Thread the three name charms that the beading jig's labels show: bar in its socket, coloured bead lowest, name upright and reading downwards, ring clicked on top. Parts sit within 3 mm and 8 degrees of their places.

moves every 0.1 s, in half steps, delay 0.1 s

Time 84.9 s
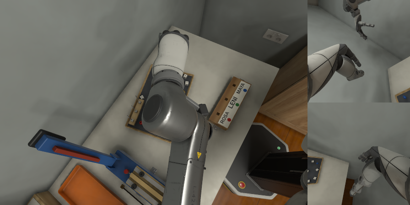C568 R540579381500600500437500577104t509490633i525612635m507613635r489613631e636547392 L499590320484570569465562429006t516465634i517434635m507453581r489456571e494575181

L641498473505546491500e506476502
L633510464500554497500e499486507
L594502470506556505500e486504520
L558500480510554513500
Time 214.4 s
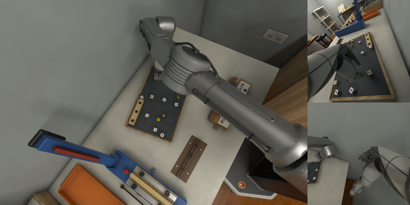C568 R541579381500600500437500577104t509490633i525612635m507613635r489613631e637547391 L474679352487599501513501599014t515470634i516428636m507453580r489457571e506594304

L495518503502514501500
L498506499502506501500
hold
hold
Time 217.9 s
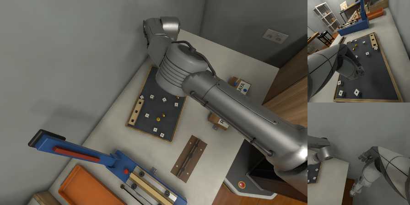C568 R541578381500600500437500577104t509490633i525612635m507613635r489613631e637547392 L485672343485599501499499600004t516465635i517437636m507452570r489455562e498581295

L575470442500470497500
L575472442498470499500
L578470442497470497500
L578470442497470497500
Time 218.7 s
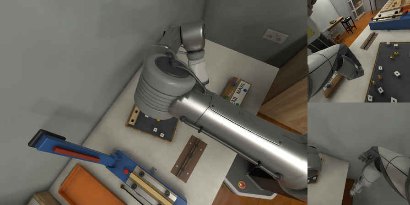C568 R541579381500600500437500577104t509490633i525612635m507613635r489613631e637547391 L518660319486599495456499590004t516465635i517437636m507452569r489454562e489569278

L578472442497470497500
L578474442498470496500
L576478441500470497500
L570488446500470497500e492492475
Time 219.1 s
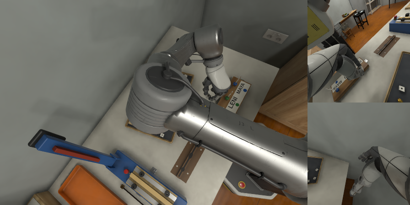C568 R541579381500600500437500577104t509490633i525612635m507613635r489613631e636547391 L535654307488599492438499578004t516465635i517437636m507452569r489454562e487565270

L559500455500472497500
L540512470500474497500
L520518485498478499500
L508512494498488499500
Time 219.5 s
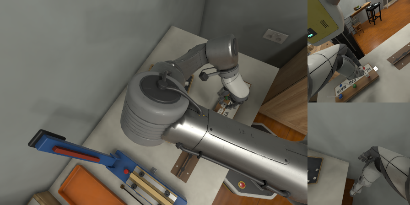C568 R541578381500600500437500577104t509490633i525612635m507613635r489613631e636547392 L545655299490599490424499564004t516465635i517437636m507452569r489454562e485566267

L504504498
hold
hold
hold
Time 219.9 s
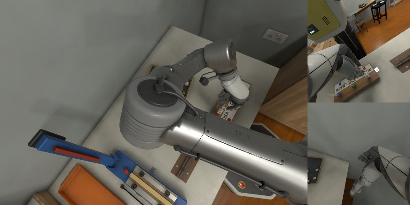C568 R541579381500600500437500577104t509490633i525612635m507613635r489613631e636547392 L546656298491599489422500562004t516465635i517437636m507452569r489454562e485566267

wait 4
L503500500
hold
hold
hold
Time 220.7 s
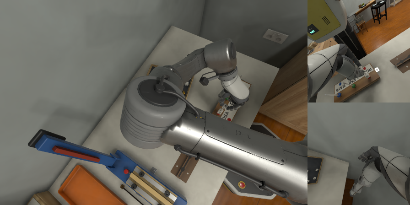C568 R541579381500600500437500577104t509490633i525612635m507613635r489613631e637547392 L546656299491599489422500562004t516465635i517437636m507452569r489454562e485567267

L501502498500486500500
L500506500500476500500
L498510499500482500500
L501510498
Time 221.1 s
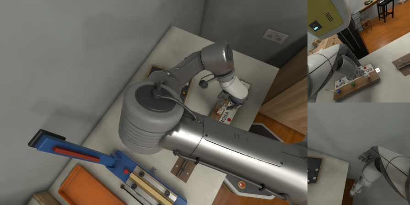C568 R541578381500600500437500577104t509490633i525612635m507613635r489613631e637547392 L545658299493599488415500552004t516465635i517437636m507452569r489454562e484568264

L503506500
L503502500
hold
hold
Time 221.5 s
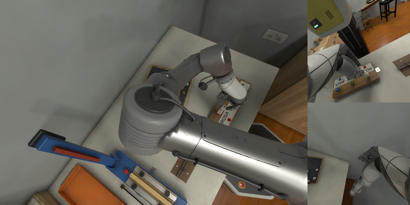C568 R541579381500600500437500577104t509490633i525612635m507613635r489613631e637547392 L546659299493599488415500552004t516465635i517437636m507452569r489454562e484569264

hold
L501522498t501495499i501504499
L501544498t500501500i500501500
L501542498i500499500
L501528498t500501500
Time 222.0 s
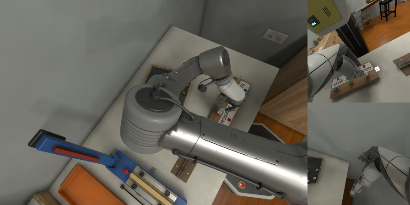C568 R541579381500600500437500577104t509490633i525612635m507613635r489613631e636547392 L546665299493599488415500552005t516466635i517436636m507452569r489454562e483573266

L503512500i500499500
Lt500501500i500499500
Lt499505499i499494499m500500501
Lt499507499i499492499m500500502r500501505
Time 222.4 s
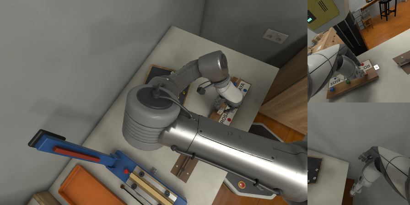C568 R541579381500600500437500577104t509490633i525612635m507613635r489613631e637547392 L546668299493599488415500552007t516467635i517435636m507452569r489454562e483574267

Lt499504500i499493500m500503505r500502507
Lt500501500i500497500m500501507r500502507
L501496498m500499505r500501505
L501482498t500498500m500499504
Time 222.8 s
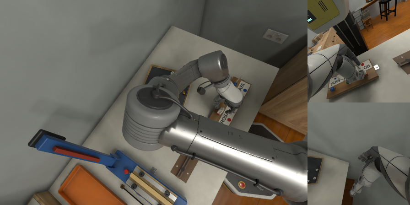C568 R541579381500600500437500577104t509490633i525612635m507613635r489613631e637547392 L546668299493599488415500552015t515472634i516428636m507454575r489457569e483574267

L503462500t500499500r500500502
L500440503m500500502
L494428511m500500502
L477452541500502500500m500500502e508474506
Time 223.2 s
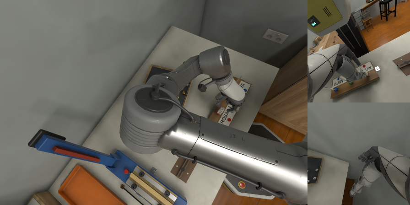C568 R541579381500600500437500577104t509490633i525612635m507613635r489613631e637547392 L545658299493599488415500552014t515471634i517428635m507453578r489457571e484567263

L459488570e512500533
L450518583e512524549
L448536586e514534555
L449542585502502501500e517540558
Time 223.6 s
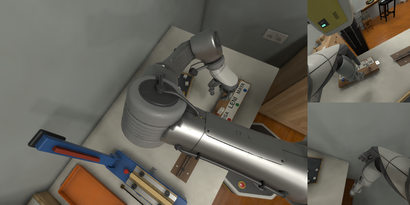C568 R541579381500600500437500577104t509490633i525612635m507613635r489613631e636547392 L536657314493599488415501553014t515470634i517428635m507454580r489457571e486570272

L450544581
L450544581
L452544582500502503500
L450546583
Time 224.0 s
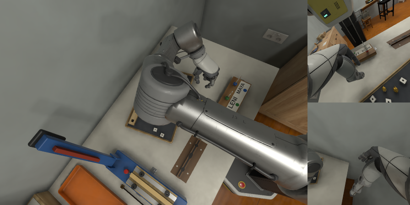C568 R541578381500600500437500577104t509490633i525612635m507613635r489613631e637547391 L524666332494599488416501554014t515470634i517428635m507454580r489457571e491581285

L450548581503502503500
L457548568503502503500
L466546558
L478542536502502504500
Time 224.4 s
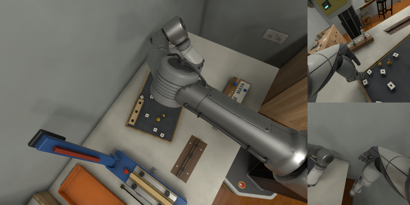C568 R541579381500600500437500577104t509490633i525612635m507613635r489613631e637547391 L514676349494599488416501555014t515470634i517428635m507454580r489457571e499594297

L490534518
L498518506
hold
L501500496
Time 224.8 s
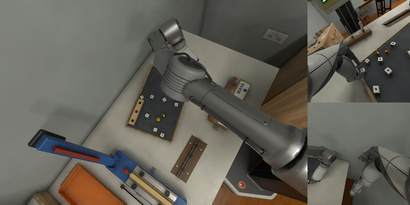C568 R541579381500600500437500577104t509490633i525612635m507613635r489613631e637547391 L511682353492599488417500555014t515470634i517428635m507454580r489457571e502598300

hold
hold
hold
hold
L503514497500502500500t501496500i500503500
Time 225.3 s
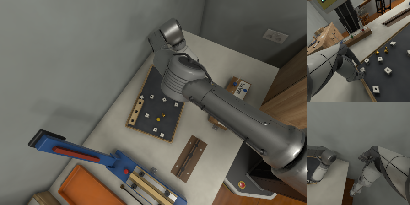C568 R541579381500600500437500577104t509490633i525612635m507613635r489613631e637547391 L511682353492599488417500555014t515470634i517428635m507454580r489457571e502598300

L504528495t501495500i500504500
L504526495i500504500
L501514498t501496500i500505500
Lt501496500i500505500
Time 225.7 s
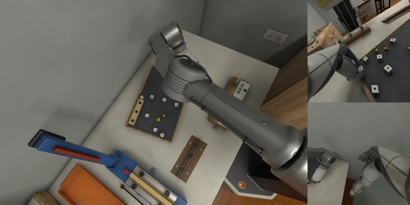C568 R541579381500600500437500577104t509490633i525612635m507613635r489613631e637547391 L512688353492599488417500556007t516465634i517432635m507454580r489457571e504602300

L503500497i500505500
Lt500501500i500501500
Lt500496499i501504499r500500499
Lt500493498i501507498m500500497r500500497
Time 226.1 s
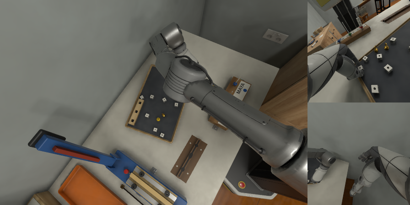C568 R541578381500600500437500577104t509490633i525612635m507613635r489613631e637547391 L512688353492599488417500556005t516465634i517435636m507453580r489457571e504602300

Lt501492498
Lt501492498i501507498m500500496r500500497
L503492497t501492498m500500497r500500497
L503482497t501492498m500500497r500500497
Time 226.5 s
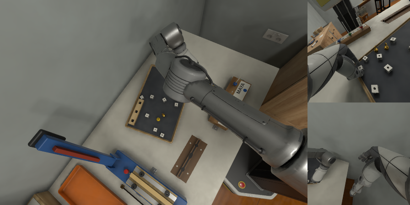C568 R541579381500600500437500577104t509490633i525612635m507613635r489613631e637547391 L512688353492599488417500556003t516463634i517436636m507453576r489457567e503602300

L503466493t501492498m500500497r500500497
L509450486
L521442468t501493498m500500497r500499498
Re494504501 L530440450500498500500e466440462
